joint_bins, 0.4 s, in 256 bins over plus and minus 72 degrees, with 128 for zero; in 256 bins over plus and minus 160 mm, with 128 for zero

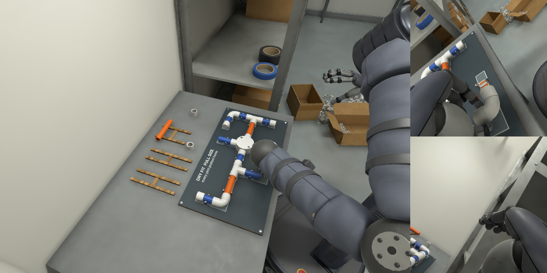R joints -47 39 -19 122 -4 33 13, 257 -102 152, 61 61 -50, 36 35 87, 96, tips 15 -12 123, 21 106 124, 4 106 125, -13 107 122, -28 104 102. L joints -64 49 20 130 77 -42 -59, 198 298 66, 0 -1 -100, -54 84 -1, 10, tips 16 -29 124, 16 -64 125, 7 -45 63, -10 -43 56, -22 -42 51. Torso joints 841. Camera -36 718 700, 54 -41 -73, -61 -79 -1

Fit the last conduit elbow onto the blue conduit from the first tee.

128 128 128 127 128 129 128 255 128 128 128 128 128 128 128 128 128 128 128 128 128 128 128 134 123 121 121 128 127 118 0 128 128 128 128 128 128 128 128 128 128 128 128 128 128 128 130
